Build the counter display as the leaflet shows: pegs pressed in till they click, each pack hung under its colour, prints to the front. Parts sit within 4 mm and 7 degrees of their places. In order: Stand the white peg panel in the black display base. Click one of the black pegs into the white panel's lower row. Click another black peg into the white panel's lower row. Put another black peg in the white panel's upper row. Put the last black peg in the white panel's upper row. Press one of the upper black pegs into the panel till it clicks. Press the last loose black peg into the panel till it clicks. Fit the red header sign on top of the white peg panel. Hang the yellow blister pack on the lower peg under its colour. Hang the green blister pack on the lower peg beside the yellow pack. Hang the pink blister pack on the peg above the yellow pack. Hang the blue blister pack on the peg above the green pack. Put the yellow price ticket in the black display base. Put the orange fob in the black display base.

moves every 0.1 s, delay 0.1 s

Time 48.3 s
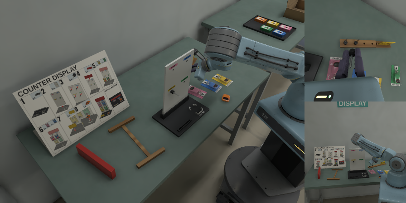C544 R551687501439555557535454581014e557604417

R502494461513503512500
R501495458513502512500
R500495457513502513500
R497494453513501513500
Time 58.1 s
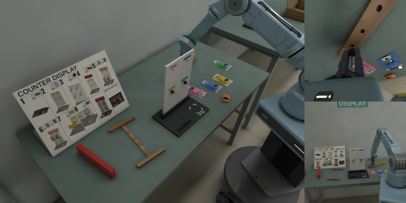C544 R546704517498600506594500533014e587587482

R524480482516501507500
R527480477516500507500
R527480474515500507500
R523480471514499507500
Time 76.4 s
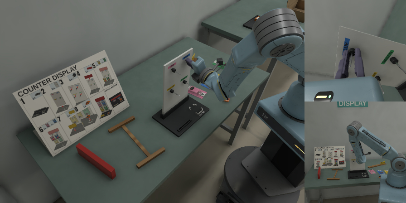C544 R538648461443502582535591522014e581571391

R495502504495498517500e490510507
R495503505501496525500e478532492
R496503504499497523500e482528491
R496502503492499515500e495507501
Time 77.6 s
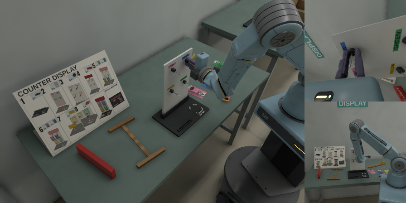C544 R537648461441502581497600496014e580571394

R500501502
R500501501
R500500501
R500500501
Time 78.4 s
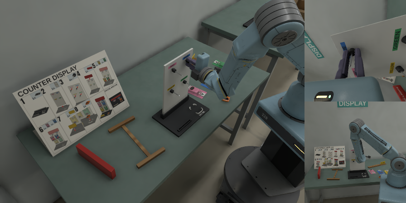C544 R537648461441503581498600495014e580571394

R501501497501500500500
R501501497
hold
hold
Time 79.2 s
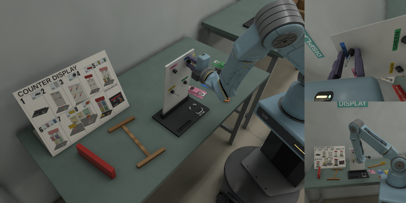C544 R538649460441502581498600496026e580571392

R512500487499500500500
R512501483496498500500
R507502483493497499507e512486502
R499502485489495497500
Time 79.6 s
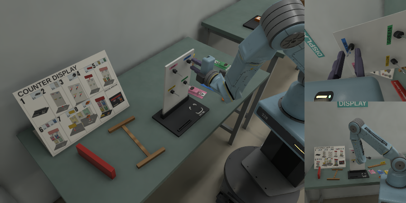C544 R542649453439507579498599490026e584568390

R491500487485493495512
R490495492484493493500
R493489497484493492505
R498485503485493492500
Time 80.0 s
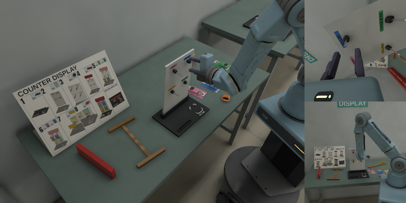C544 R539647450434530569510594469043e595554402

R501483508485493491500
R504483511485494491503
R506484512485494491500
R507485513485494491500
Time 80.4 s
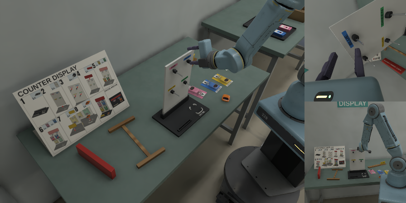C544 R540639454433552553526583451046e613542416

R506487512485494490500
R505489511485494490500
R505490509485494490500
R505492508485495490500
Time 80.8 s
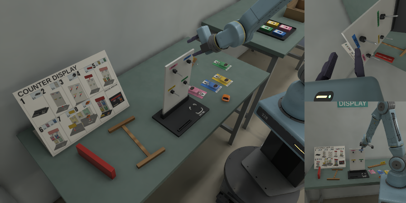C544 R542634459439571534543566438046e625537423

R504494507485495490500
R503495506485495490500
R504495505485495490500
R503496503485495490500
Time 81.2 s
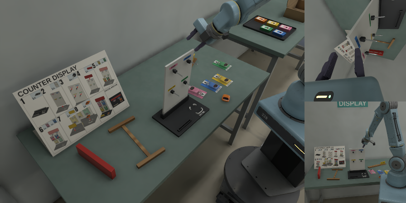C544 R544631462449585512557544430046e626537425

R503497503485495490500
R502499501485495490500
R502499500485495490500
R502500499484495490500
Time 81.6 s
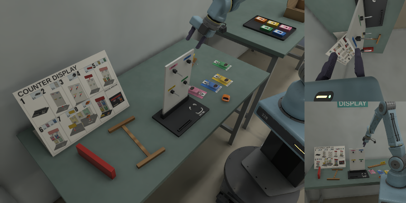C544 R545630462463592490567519428046e620539429

R502501498485496491500e480509508
R499507496490497493500
R497511495495498496500
R498509497
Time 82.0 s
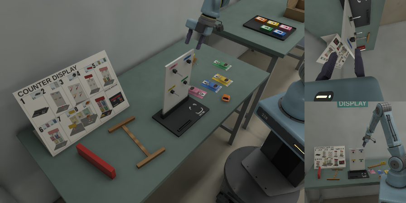C544 R545633461474593474572501430046e612542432

R500503499499500500500
hold
hold
R496507497
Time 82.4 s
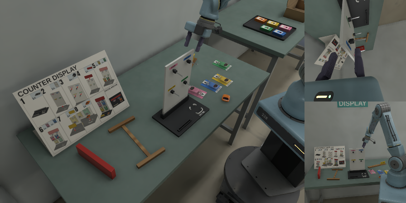C544 R545634461474593473572500430046e612542432

R493514494
R492520492
R493522493500500500497
R495519494
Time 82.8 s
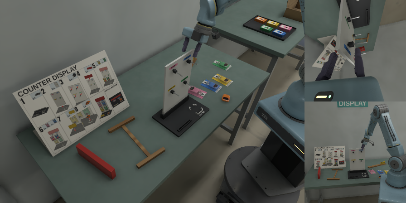C544 R542641458474593473572500430045e607545432

R496513497500500500491
R496505501
R495501504500500500463
R496500504
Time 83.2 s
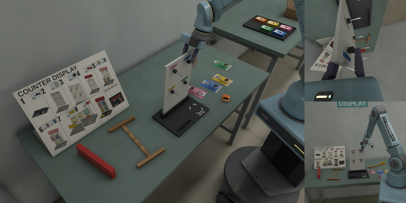C544 R540645458474593473572500430030e604547433

R497500503
R497500503
R498500503501500501500
R499500501
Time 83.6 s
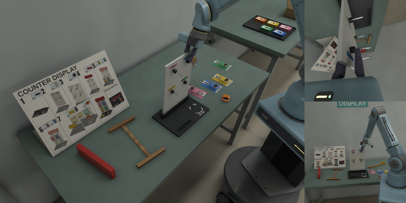C544 R539645459474593473572500430019e603547433

hold
hold
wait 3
R500500500501500501519
R501500498501500501525
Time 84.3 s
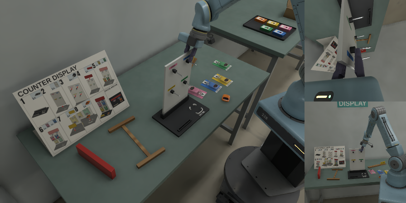C544 R539645459474593473572500430021e603547433

R500498493
R496496487500500500514
R486496478
R476499471
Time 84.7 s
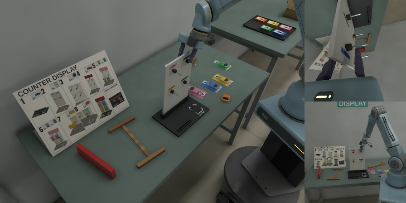C544 R536643453474593473572500430045e603547430

R473501471
R475502475
R483503483
R490504490500500500491
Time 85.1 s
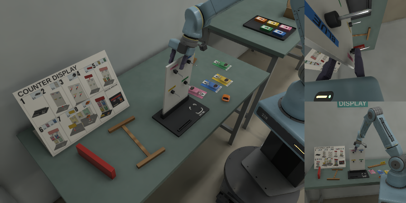C544 R527644442474593473572500431045e599549426

R494502498
R495501503500500500460
R496500505500500500464
R496500504
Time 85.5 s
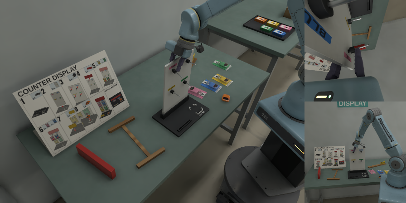C544 R524645442475593473572500431026e597551426

R497500503
R497500503
hold
hold
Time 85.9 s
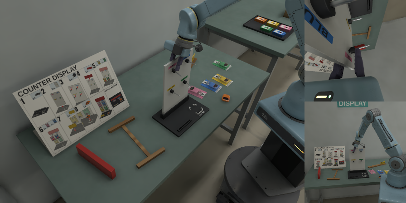C544 R524645443476593472572498431023e596551426

hold
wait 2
R499500501505500500500
R498500501507500497500
hold
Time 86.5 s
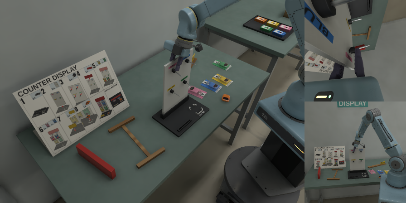C544 R524645443478594475572498431023e595552425

R499501502503501501500
R500501502498501506500
R500501502493500511500e507495512
R499501501494500510500
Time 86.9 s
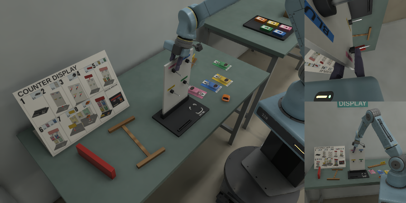C544 R523645443473592470572499431019e596551427

R500501500498500504500
R499501500503500498500
R499501501506500496500
hold
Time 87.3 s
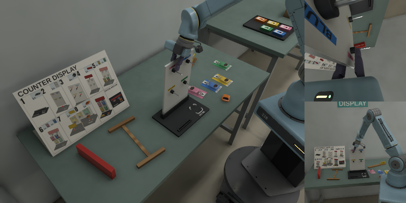C544 R523645443473592471572499431019e596551426

R500501501503500499500
hold
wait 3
R501501501502500500521
R501501500
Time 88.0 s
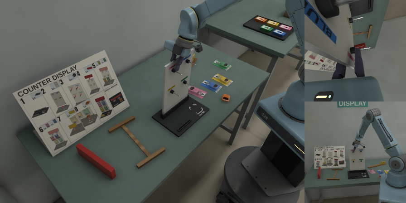C544 R523645443473592472572499431019e596551426

hold
hold
hold
hold
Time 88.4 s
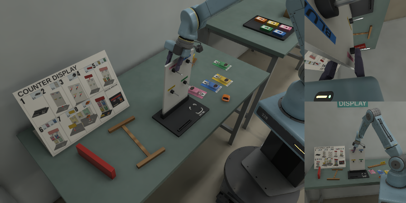C544 R524645443473593473572500431040e596551425

hold
R505492499500500500504
R509483500
R511473504
R509470507501499500500
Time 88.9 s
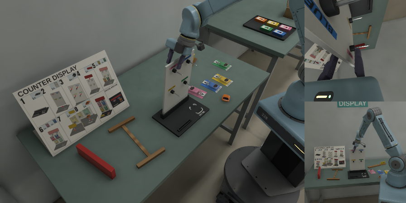C544 R526640443473593473572501431044e601547425

R501475503503494501500
R492484496505488502500
R482494488506485503500
R476499482507483504503
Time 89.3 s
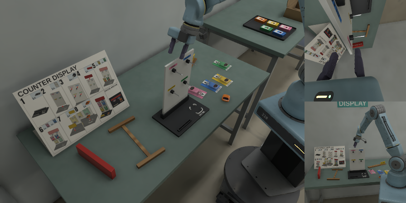C544 R525631443474593475580506440044e603546424

R472504477507483505500
R468508475507483505500
R467512473507483505500
R468515471507483505500
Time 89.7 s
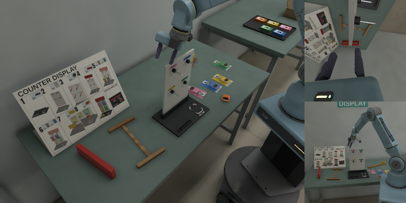C544 R513633433474594478591517463047e596551421

R469518469507484505500
R468520468507483505500e476520484
R469523468507483505500
R470526467507483505503
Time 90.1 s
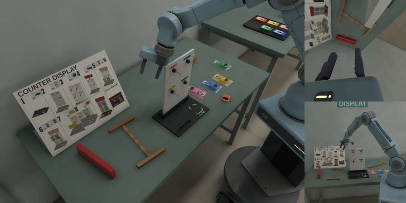C544 R499641419472594481596527490047e585560415

R471528466507484505503
R472529467508484505500
R473531466508484505500
R474533467507484505500
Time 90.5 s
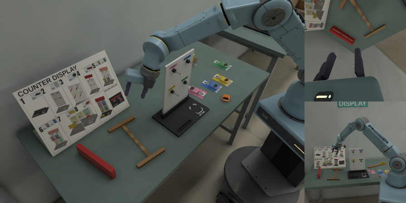C544 R487654404469594484593533517050e575572408

R476535467507483505500
R477536467507483505500
R478537467507483505500
R479536469507484505500
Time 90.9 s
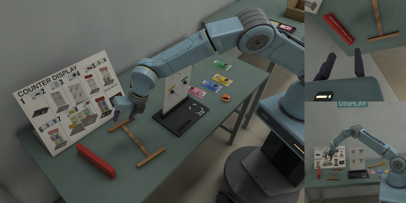C544 R477669389466593486583536543050e566587401

R481537471508484505500
R482537473508484505500e488541484
R485535476507484505500e490539485
R487533480507484505500
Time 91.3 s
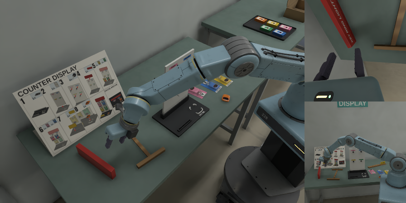C544 R469685377463592488566535566050e561605394

R491528486505489504500
R494522492502494502500
R497512497
hold
